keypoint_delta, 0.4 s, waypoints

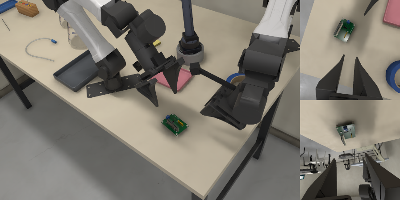R -21 577 543, 45 71 -54, 76 1 65, 68. L 89 584 495, -38 90 20, 54 5 84, 26. Camera 678, -8 73 68, 99 11 0

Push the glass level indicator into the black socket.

done
